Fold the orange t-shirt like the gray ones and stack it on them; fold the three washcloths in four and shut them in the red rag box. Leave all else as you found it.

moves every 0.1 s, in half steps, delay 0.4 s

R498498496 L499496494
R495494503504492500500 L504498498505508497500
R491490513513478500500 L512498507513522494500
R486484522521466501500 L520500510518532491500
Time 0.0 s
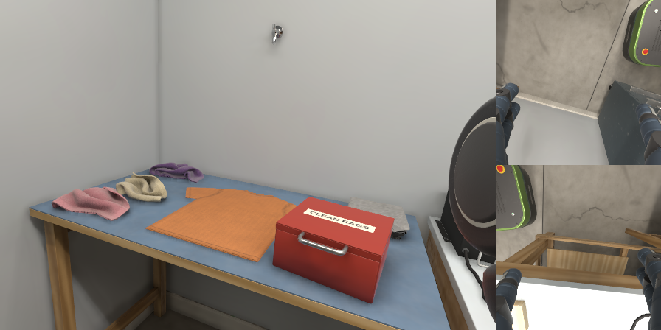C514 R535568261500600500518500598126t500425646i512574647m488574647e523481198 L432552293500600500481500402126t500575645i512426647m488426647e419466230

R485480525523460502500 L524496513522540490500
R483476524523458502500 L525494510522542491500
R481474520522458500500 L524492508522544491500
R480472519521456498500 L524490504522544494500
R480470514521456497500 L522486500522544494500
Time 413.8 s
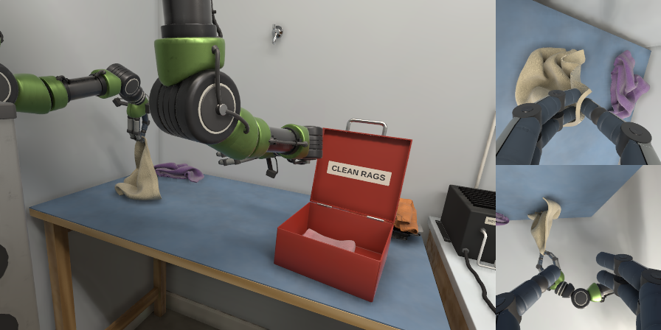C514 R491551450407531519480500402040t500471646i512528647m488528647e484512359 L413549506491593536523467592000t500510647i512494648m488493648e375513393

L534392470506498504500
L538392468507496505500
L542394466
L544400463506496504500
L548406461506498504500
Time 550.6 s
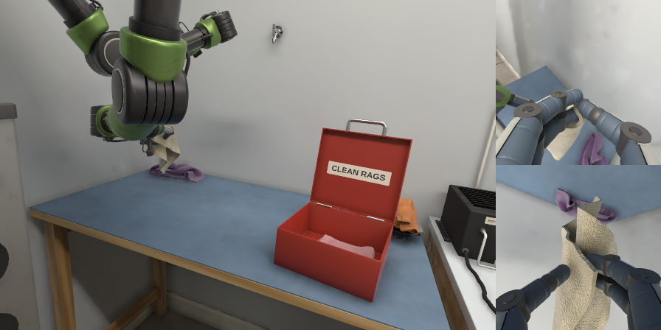C514 R433550492503540591405528490017t500482645i512516647m488517646e463510371 L431492505421562494471473592000t500507645i512496647m488497647e420492437

hold
hold
hold
hold
hold
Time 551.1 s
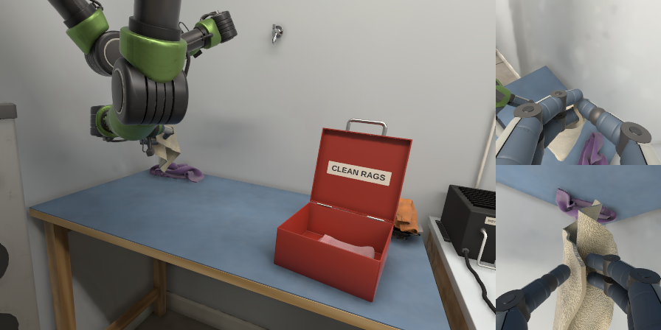C514 R433550492503540591405528490017t500482645i512516647m488517646e463510371 L431492505421562494471473592000t500507645i512496647m488497647e420492437

hold
hold
hold
hold
hold
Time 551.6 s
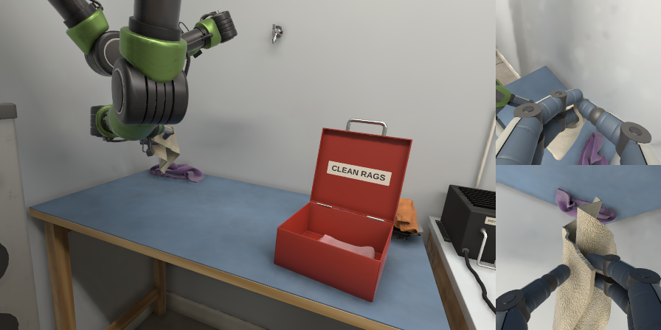C514 R433550492503540591405528490017t500482645i512516647m488517646e463510371 L431492505421562494471473592000t500507645i512496647m488497647e420492437

hold
hold
hold
hold
hold
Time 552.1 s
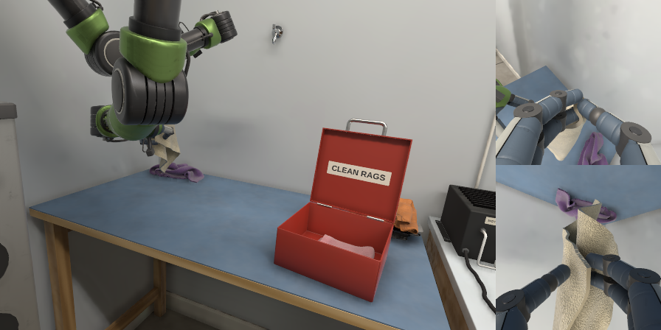C514 R433550492503540591405528490017t500482645i512516647m488517646e463510371 L431492505421562494471473592000t500507645i512496647m488497647e420492437

hold
hold
hold
hold
R503498496
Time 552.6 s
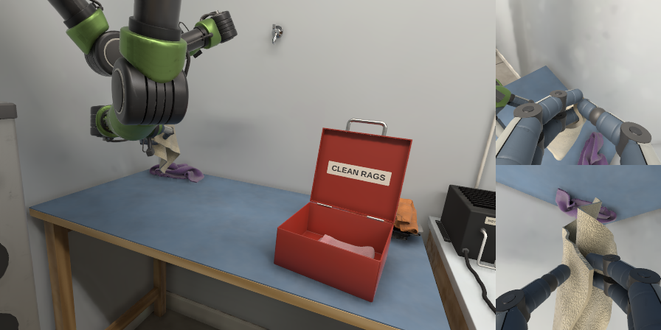C514 R433550492503540591405528490017t500482645i512516647m488517646e463510371 L431492505421562494471473592000t500507645i512496647m488497647e420492437

R506496495
R510496493
R514494493
R514494493
R513496494
